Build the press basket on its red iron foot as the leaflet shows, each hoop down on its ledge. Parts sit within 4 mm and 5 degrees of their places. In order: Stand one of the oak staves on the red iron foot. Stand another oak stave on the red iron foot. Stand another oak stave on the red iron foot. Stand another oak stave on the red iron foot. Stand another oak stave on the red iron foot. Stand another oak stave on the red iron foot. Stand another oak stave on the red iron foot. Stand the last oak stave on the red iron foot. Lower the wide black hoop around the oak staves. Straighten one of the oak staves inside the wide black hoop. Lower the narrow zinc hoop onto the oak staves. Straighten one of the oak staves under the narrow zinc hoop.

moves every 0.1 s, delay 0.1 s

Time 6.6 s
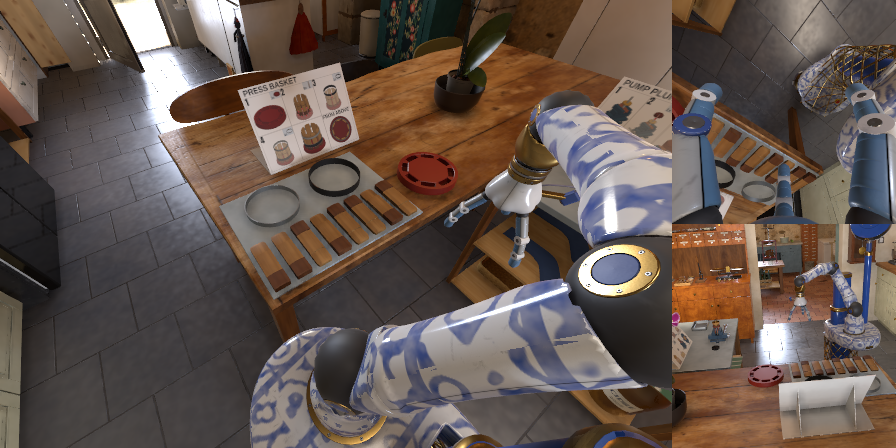C550 R579613346500600499428499430142t500418647i571541647m429541647e550542271

hold
R500497500
R500492500e500492500
R500484500e500483500
R500478500e500478500
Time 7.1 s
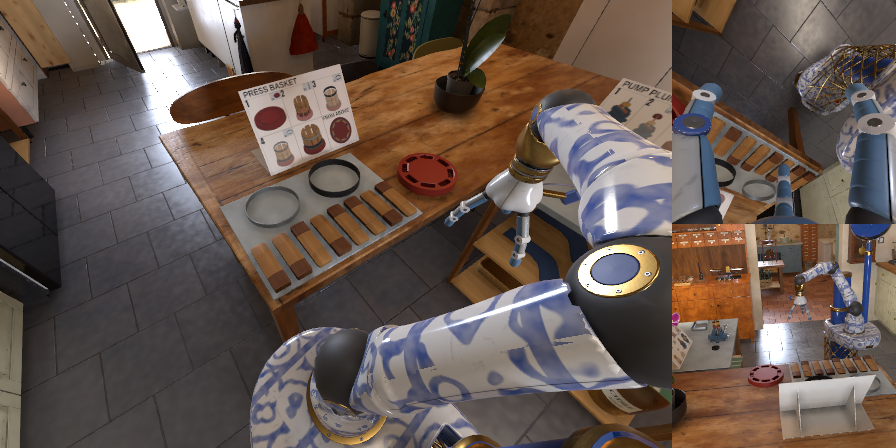C550 R579613346500600499428499430142t500418647i571541647m429541647e550543271

R499473500e499478500
R499475500e499479500
R500480500e500480500
R501480500e500480500
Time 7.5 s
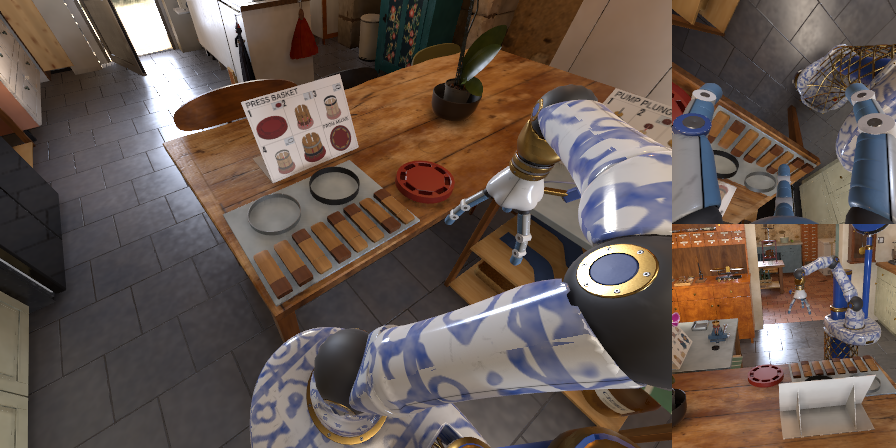C550 R579612346500600499428499430142t500418647i571541647m429541647e550543271

R500479500e500480500
R500480500e500480500
R500481500e501480500
R500483500e501480500
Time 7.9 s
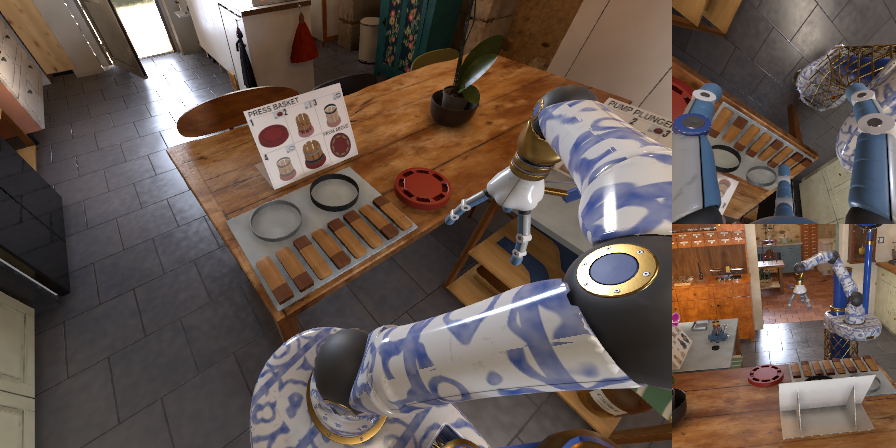C550 R579612346500600499428499430142t500418647i571541647m429541647e550543271

R500488500e501482500
hold
hold
hold
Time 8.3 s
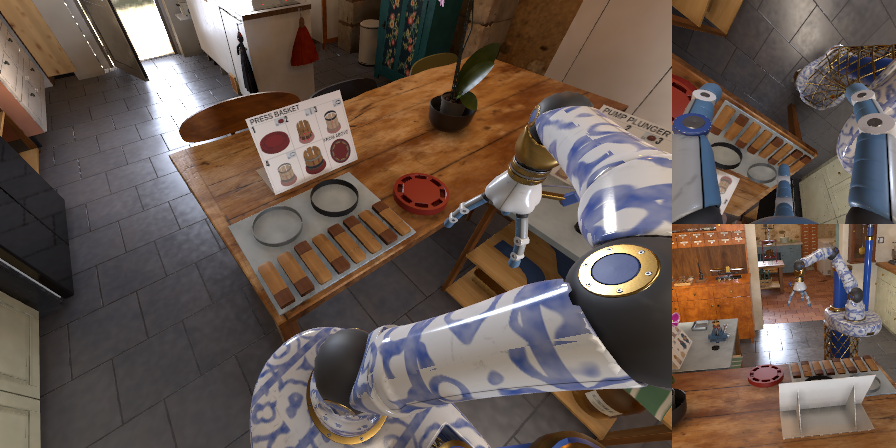C550 R579614346500600499428499430142t500418647i571541647m429541647e550542271

hold
hold
B500499499
B501492494
B503480486
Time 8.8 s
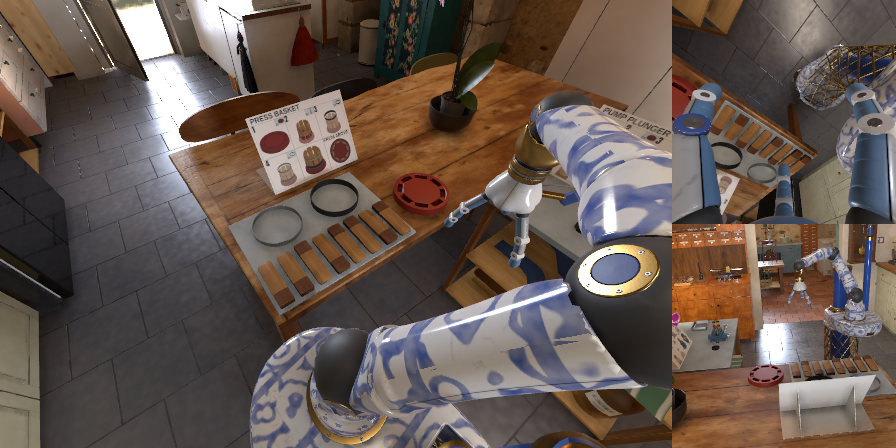C550 R579613346500600499428499430142t500418647i571541647m429541647e551542271

B505469477
B505461471
B506456468
B506455467
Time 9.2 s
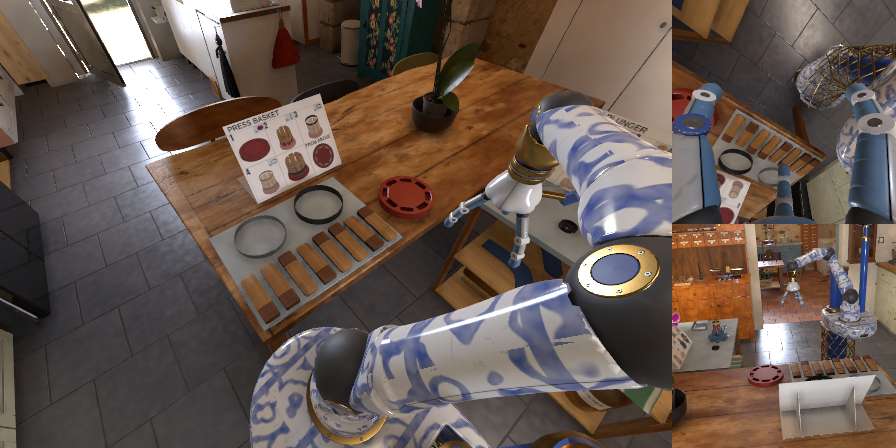C550 R579613346500600499428499430142t500418647i571541647m429541647e551542271

B505458469
B505465473
B504474480
B502486490
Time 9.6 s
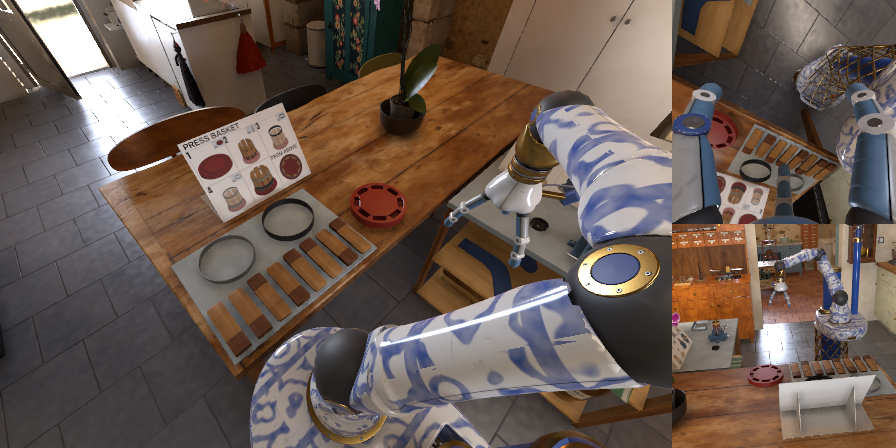C550 R579614346500600499428499430142t500418647i571541647m429541647e550542271

hold
hold
hold
hold
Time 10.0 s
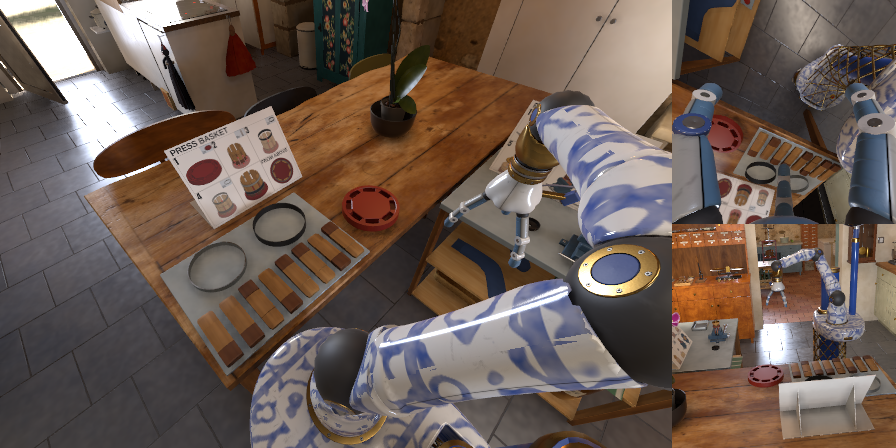C550 R579613346500600499428499430142t500418647i571541647m429541647e551542271

hold
R498500499
R491503499500501500500t500506500i495497500m505497500
R482507497500502499500t500512500i490494500m510494500
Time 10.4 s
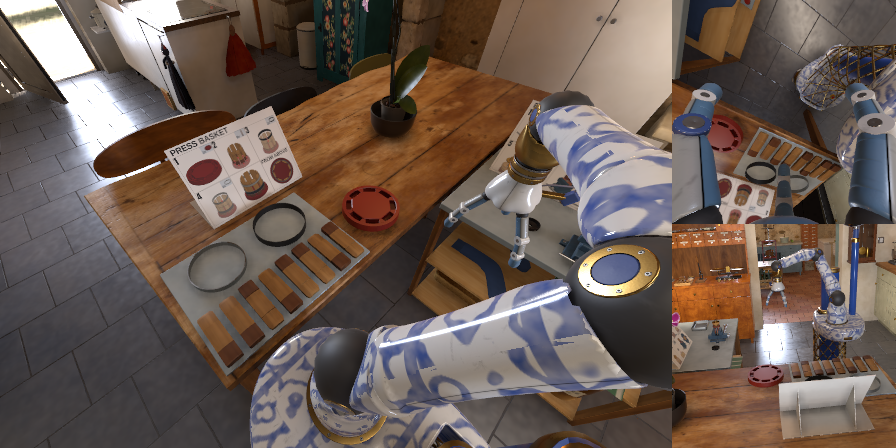C550 R579614346500600499428499430142t500418647i571541647m429541647e550542271

R469512496500504498500t500511500i490494500m510494500
R456515496500506498500t500509499i491495499m509495499
R446516497500509497500t500506500i491495500m509495500
R441517498500512495500t500505500i490495500m510495500
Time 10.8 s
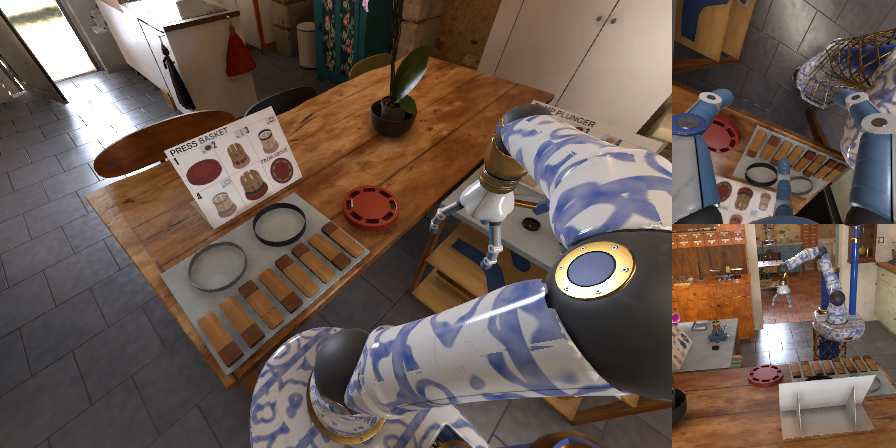C550 R566618345503600499425501434120t500431647i559534647m441534647e542538269

R438517499500515494500t500506500i490494500m510494500
R437516501499516494500t500507500i490494500m510494500
R438515502499516494500t500508500i490494500m510494500
R437514502499516493500t500508500i490494500m510494500
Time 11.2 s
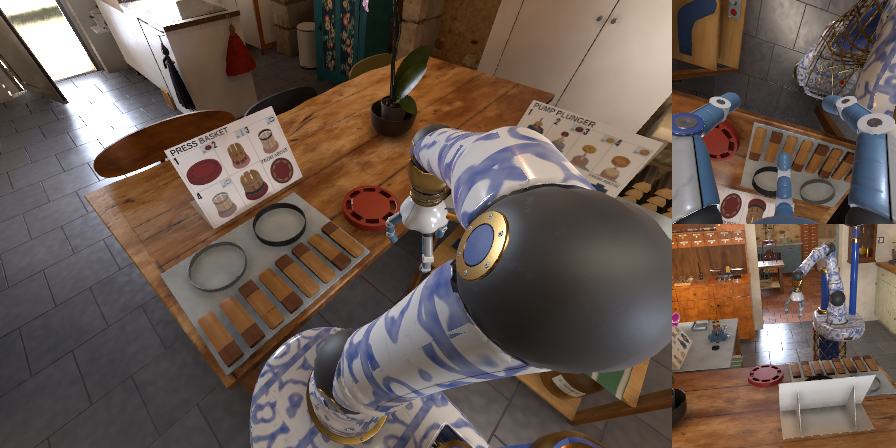C550 R540625345513599497413510451097t500439647i547527647m453527647e525531272

R437514502499517493500t500508500i490494500m510494500
R437514502500517492500t500508500i496498500m504497500
R437515501500517492500t500508500i496498500m504498500
R437516499500517492500t500511500
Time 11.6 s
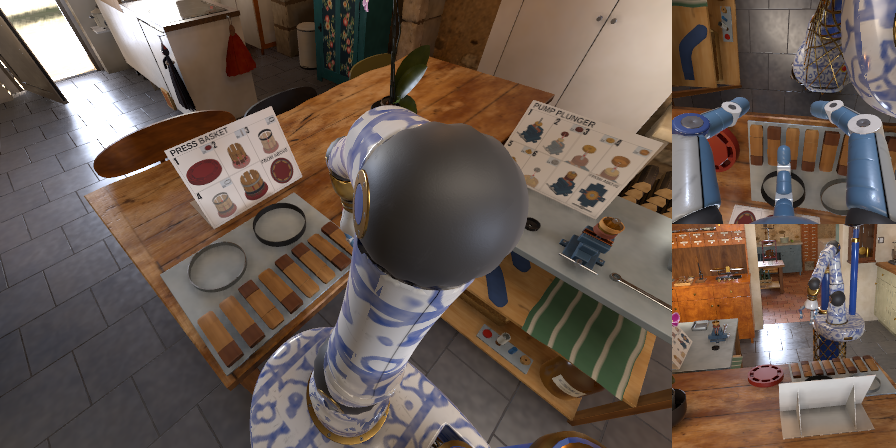C550 R511632345526596491406523477073t500451647i536521647m464521647e505528286

R437517498500517492500t500506499i490494498m510494498
R438518495499517491500t500501500i499499500m501500500
R440520491499517490500t500502500i499499500m501499500
R440522489500517490500i504502500m496502500
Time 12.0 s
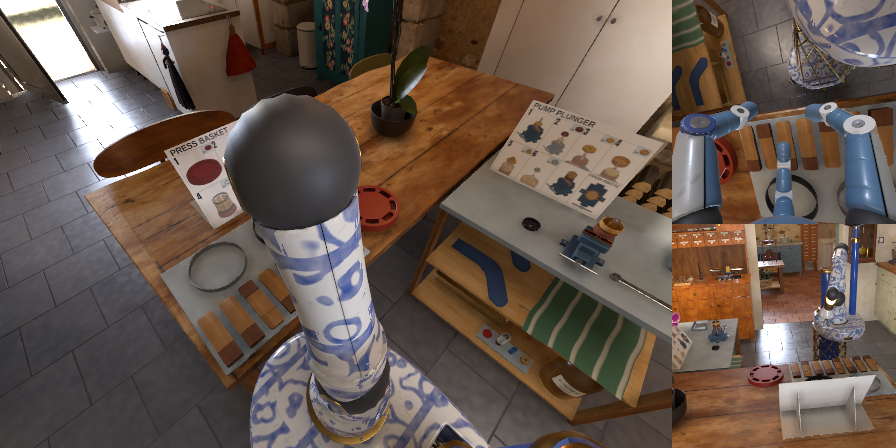C550 R488639344536592484407536498059t500458646i530517646m470517646e487531295

R441524485500517490500i502502500e441526511
R443526482499516490500m498501500e443530507
R445527480499516490500e448534506
R446527478499516490500e452537505
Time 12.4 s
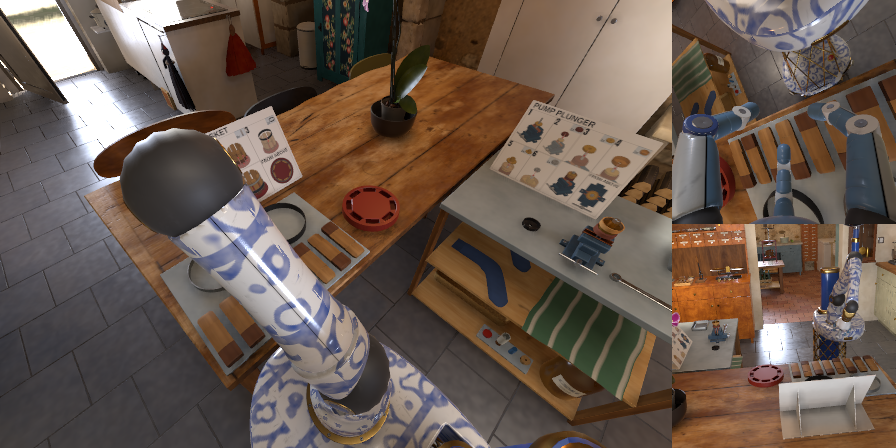C550 R463649337546585473417552520063t500460647i534520646m466519646e461542300

R447528476498516489500
R448530476498515489500
R449532476498515489500
R452533475498515490500
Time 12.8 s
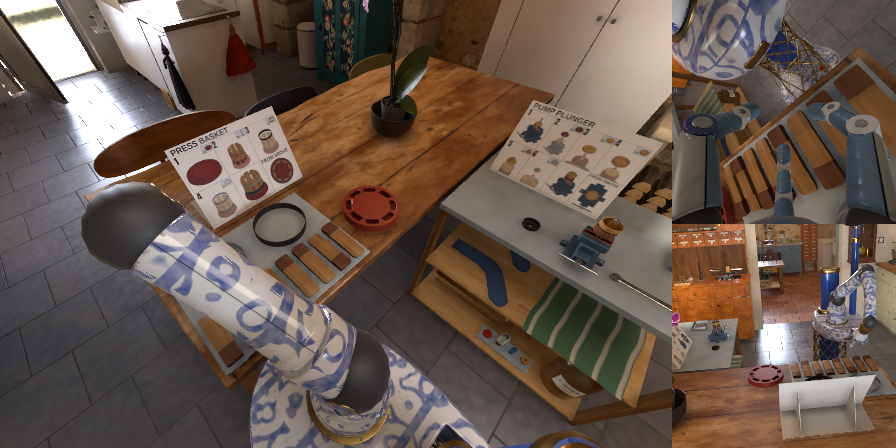C550 R441661327553575460434566536063t500460647i534520646m466519646e441560303

R460533479497513491500
R470532484497511493500
R482527491498507496500
R492520496499504499500
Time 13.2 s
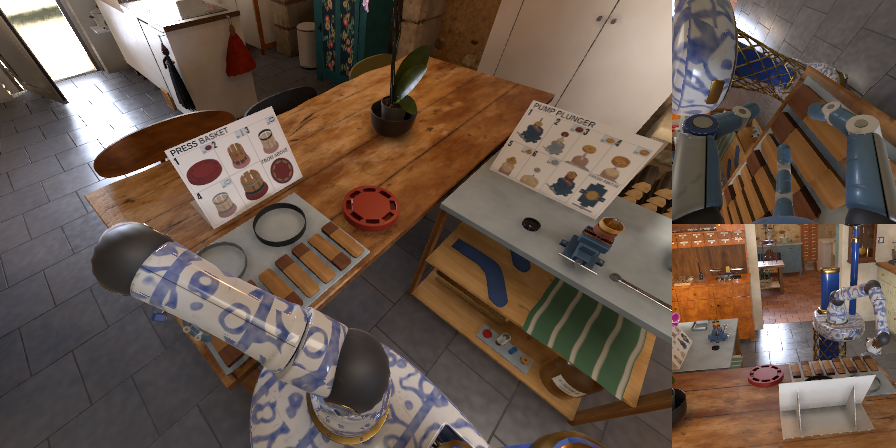C550 R423676317555564447454577545063t500460647i534520646m466519646e429584307

R497510499500502501500
hold
hold
hold
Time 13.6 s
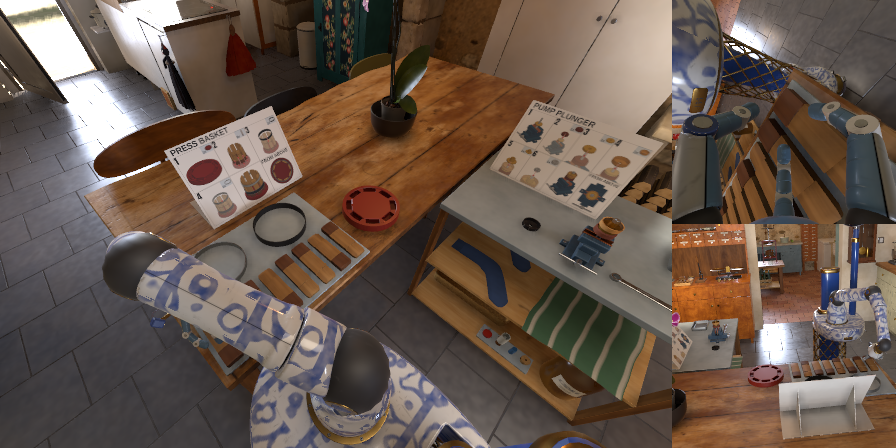C550 R422680317554564445456577546063t500460647i534520646m466519646e428586308

hold
hold
R498508503e497509499
R496515505
R496515504
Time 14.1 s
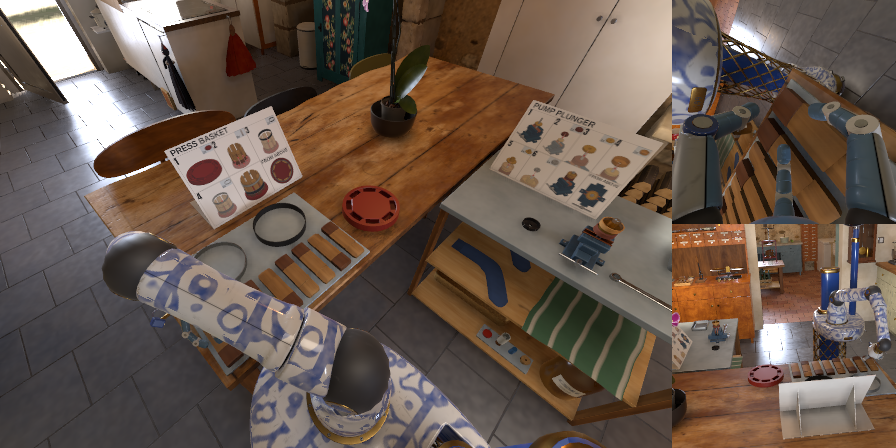C550 R421681317554564445455577546063t500460647i534520646m466519646e428587308

R499511501
R499507498
R497504497
R496503496m500504501
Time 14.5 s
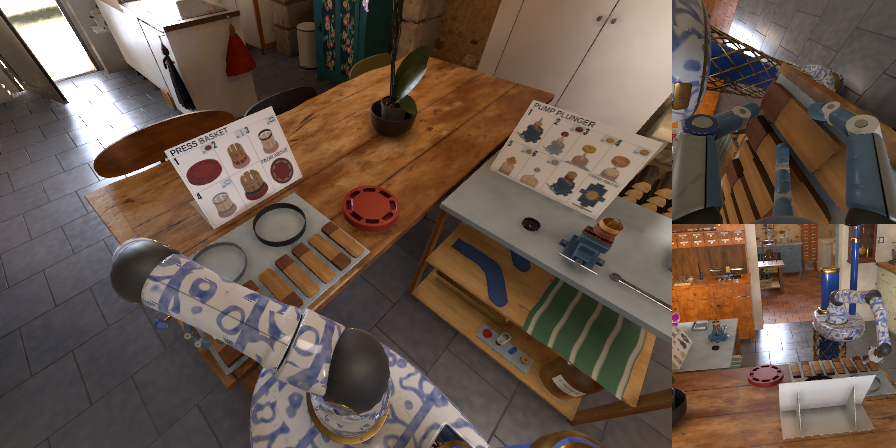C550 R420686318554564445456577546062t500460647i534520646m465516646e427592309

R495503495
R495503494
R496503495m501506500
R499502498m501504500
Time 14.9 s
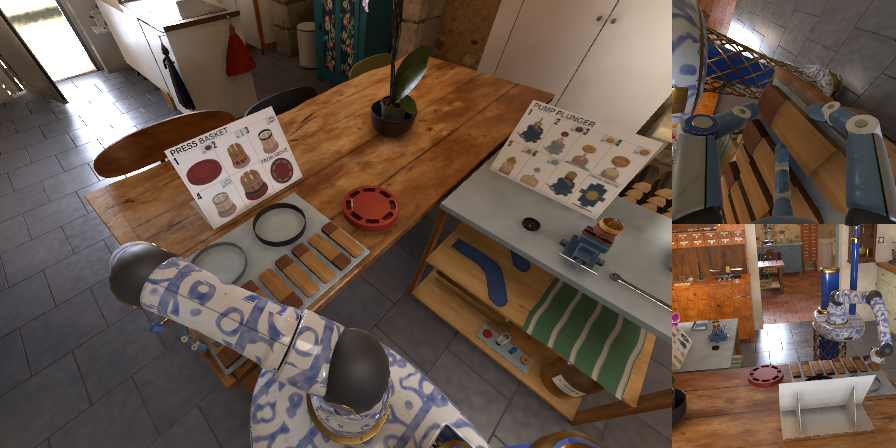C550 R418687316554564445456577546063t500460647i534520646m465518647e426593308

R501501500m501503500
hold
R500501500
hold
hold
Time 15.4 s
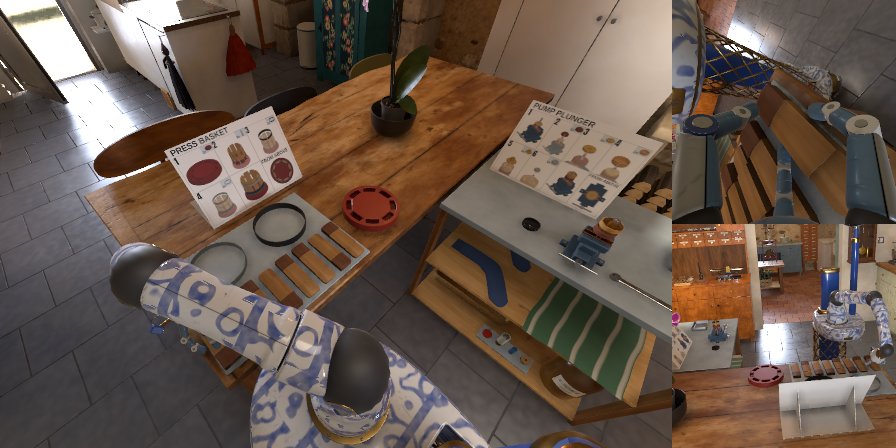C550 R418688316554564445456577546063t500460647i534520646m466520646e426594308

R500501500t500503500i498498500m503500500
R501502501t500508500i493496500m507496500
R501502501t500512500i490494500m510494500
R501502501t500501500i499499500m502500500
Rt500502498i493496497m507497497
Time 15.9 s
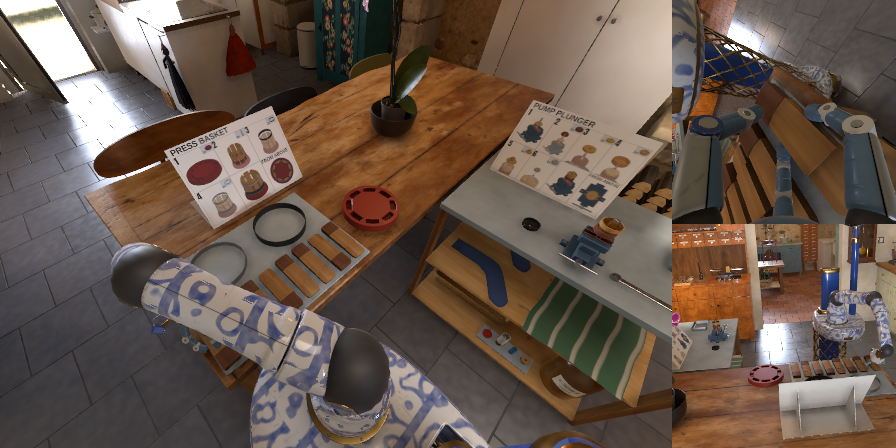C550 R418689316554564445455577546050t500469647i530516647m470516647e426594308

R500499500t500507496i485493494m515494494
R500492500t500514494i479490491m521490491
R501483501501500500500t500510496m520491492
R505474507503502502500t500504499
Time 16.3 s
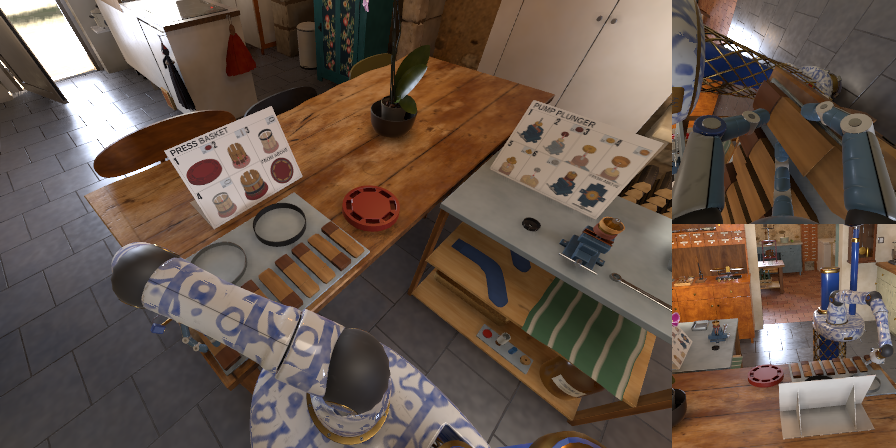C550 R418687317554564445455577546040t500478642i529511645m471511645e427591308

R511469516507506506500
R521471529512511511500
R530475540517515514500e529445499
R536479546520518515500m519497494
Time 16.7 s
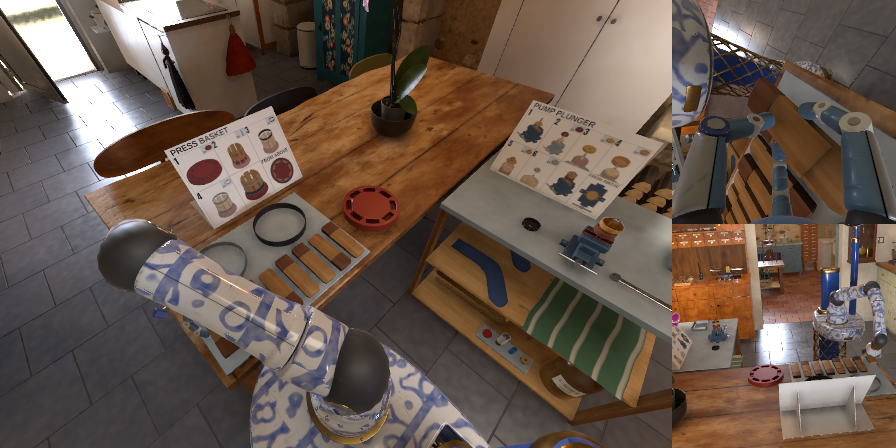C550 R423677323542574448453567558039t500480642i529510645m471509645e433576308

R539482547522519515500i481496494
R541485548523521515500
R541487547523522514500
R542489546522524512500
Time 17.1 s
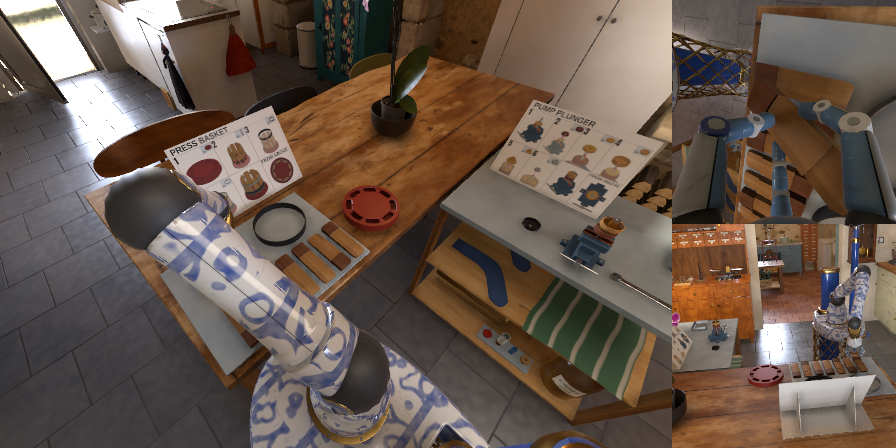C550 R438670344509594467463534586038t500480642i529509645m471509645e449555309

R543491545522525510500e533477503
R544492545521526508500e530482504
R545493545521526507500e529486507
R546494546521527504500
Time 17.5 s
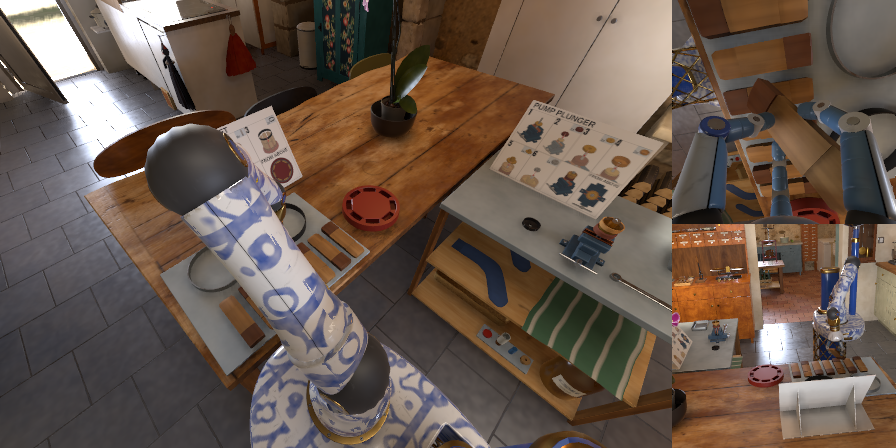C550 R458666366485599503500497600038t500480642i529509645m471509645e467543312

R546494546520527501500
R545495547519527498500
R545496547518527496500
R545498547516525492500e505508519
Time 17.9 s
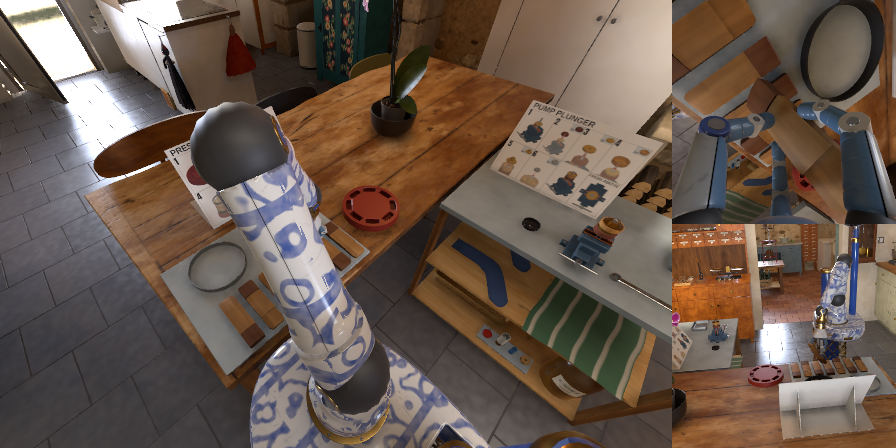C550 R478664388492593536539470587038t500480642i529509645m471509645e475542317

R544499546514524489500e491516520
R539499544512520487500e458532516
R536497542511517485500e430552510
R530495540509514484500e425569507
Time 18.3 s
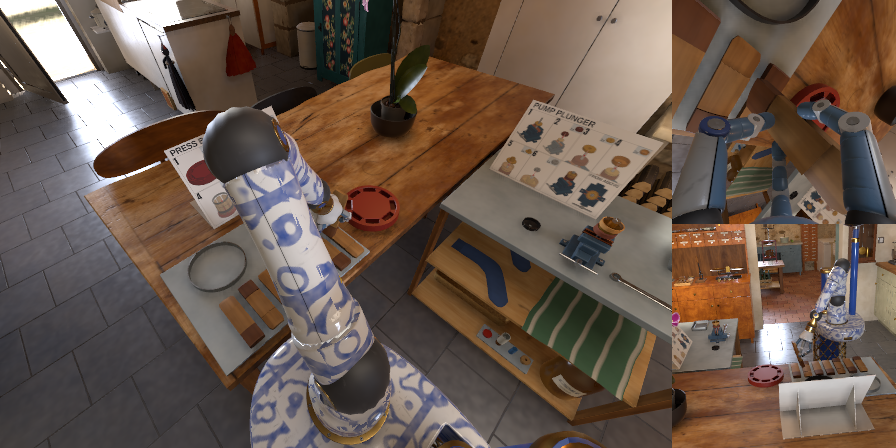C550 R496664405516585549557451566038t500480642i529509645m471509645e467550324

R525496538508512484500e436579507
R519500530506508486500
R512505520503504490500
R506506510502502495500
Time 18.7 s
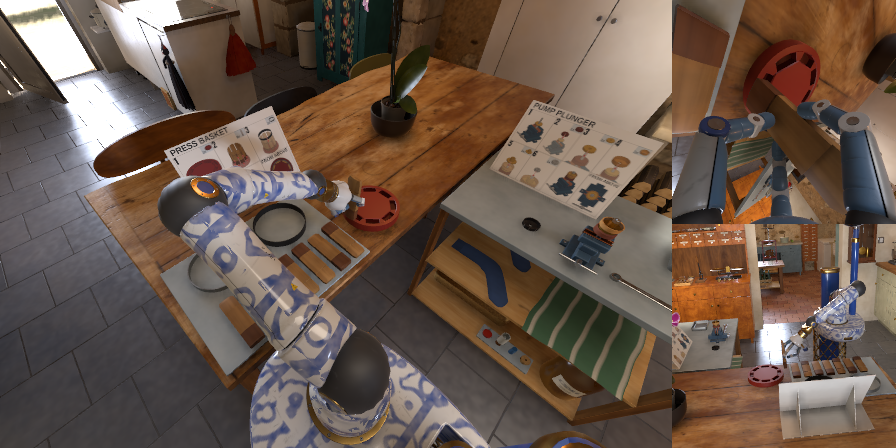C550 R511664420545573551555432549038t500480642i529509645m471509645e442583328

R502504504
hold
hold
hold
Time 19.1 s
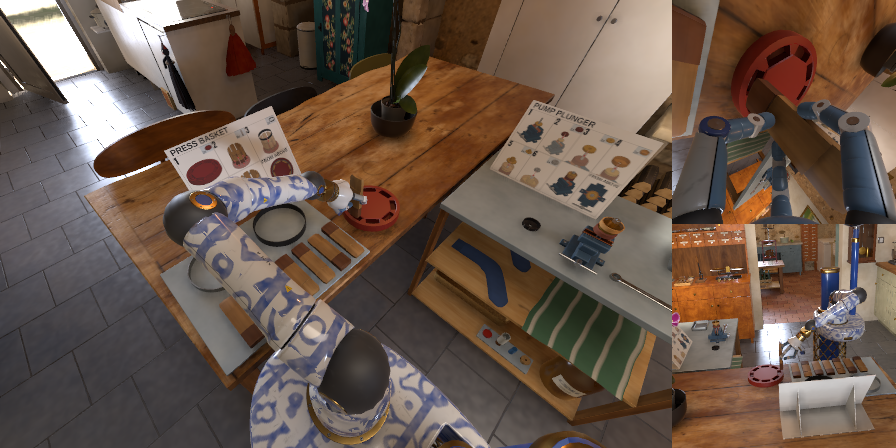C550 R512665422548571551553430548038t500480642i529509645m471509645e441585329

hold
R500501501
R502504504499500500500
R505508507499501501500
R506511508498501501500
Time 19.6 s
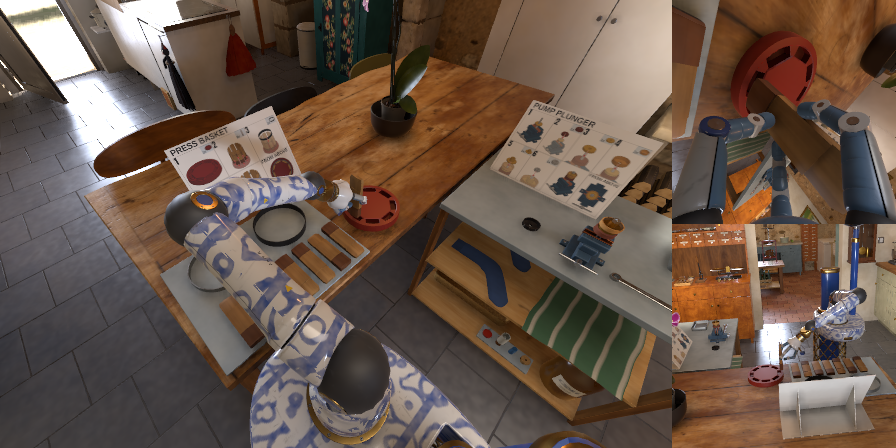C550 R512666423548572551553430548038t500480642i529509645m471509645e441586330

R506511507498501501500
R503510505
R501510501
R500509500
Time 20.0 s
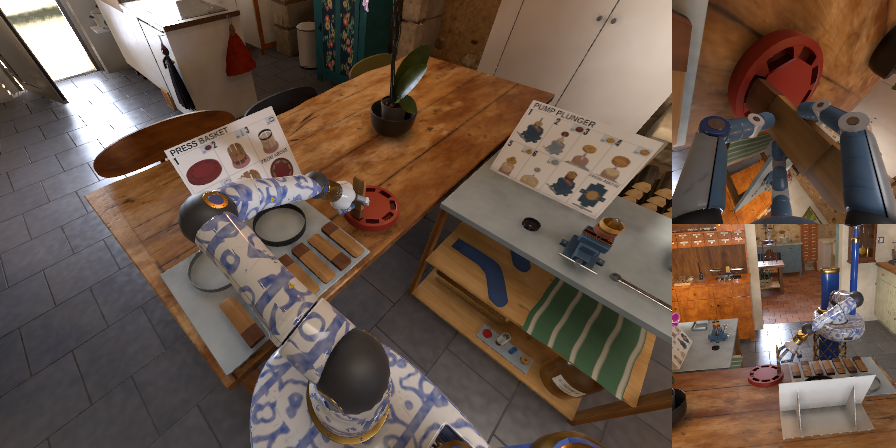C550 R514671426548573548555432549038t500480642i529509645m471509645e443591335

R500509500
R500509500
R500507500
R500504500
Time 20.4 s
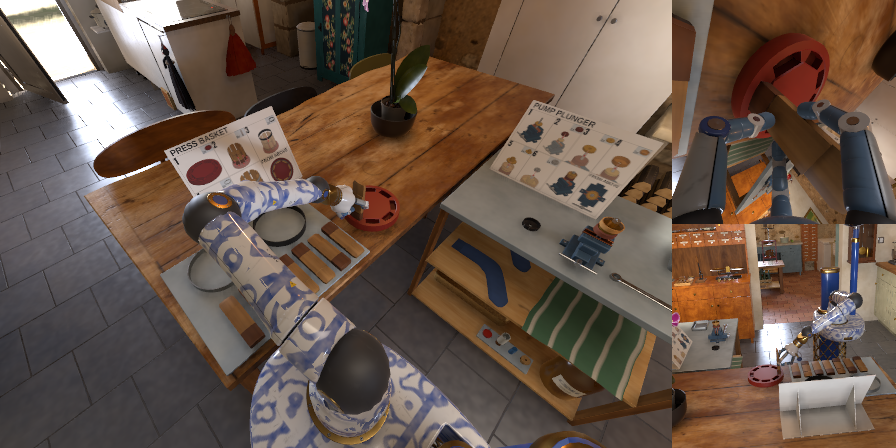C550 R514675426548573549555432549038t500480642i529509645m471509645e444592336

hold
hold
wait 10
R499501500t500498501i485495495m515495495
R499501499t500491503i493500499m507500499
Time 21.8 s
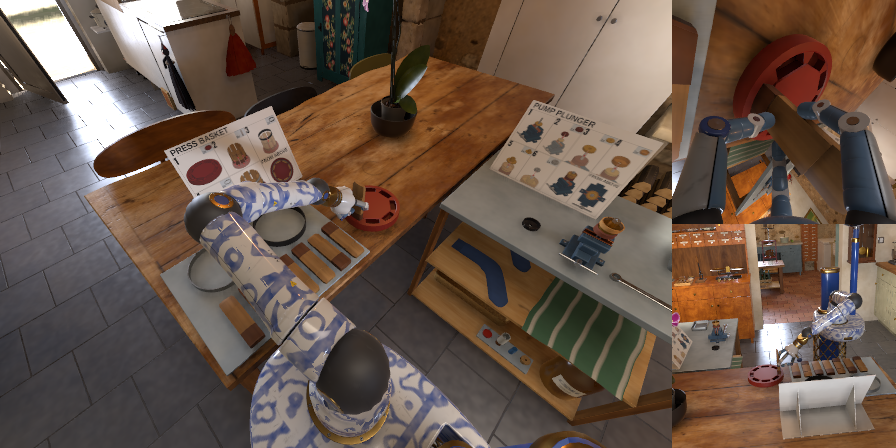C550 R514676426548573549555432549038t500480642i529509644m471509645e444592336

R498502499t500484504i503506501m497506501
R498503498t500484504i507508502m494508502
R497503498i506508502m494508502
R498501498i503508501m497508501
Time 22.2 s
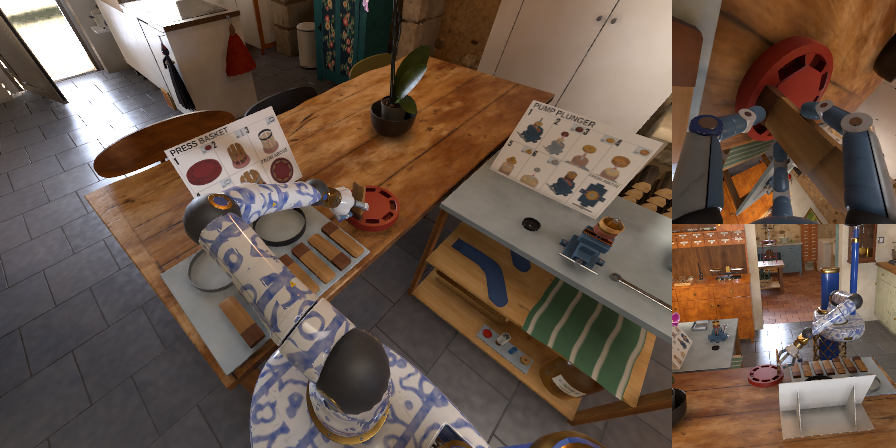C550 R513677425548573549555432549057t500463646i533515646m467515646e443593335

R498501498i500504500m500504500
R497501498
R495499496
R493497493
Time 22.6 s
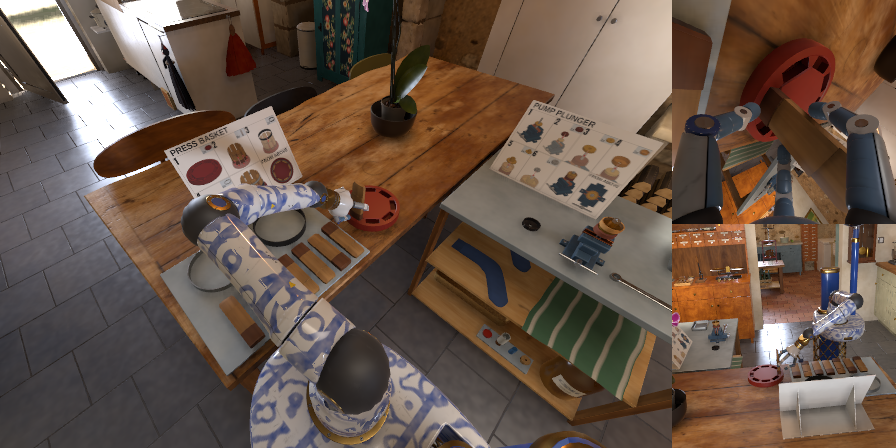C550 R512677424548573549555432549063t500461647i535520647m465520647e443593335

R490495490
R489494487499499501500e492493487
R493495482496496506500e512464497
R497497479493494513500e540435508
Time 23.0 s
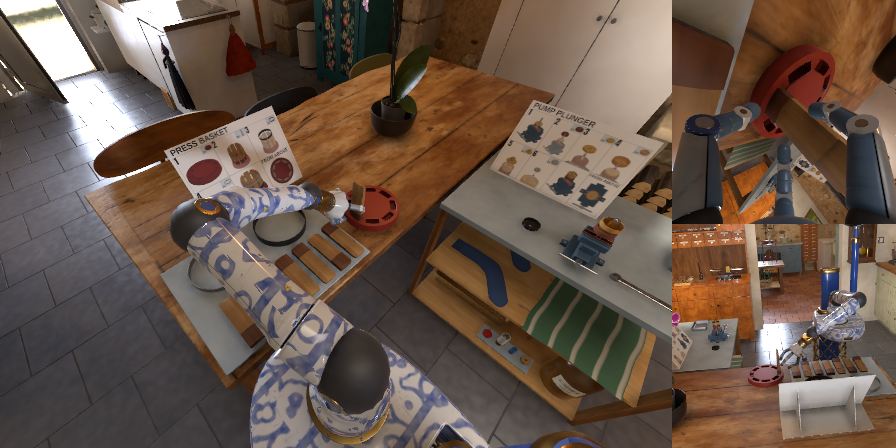C550 R508675420547574549555433549063t500461647i534520647m465520647e440590330

R500498479493498522500
R500498480495505529500
R500499483496510532500
R500501487498514533500
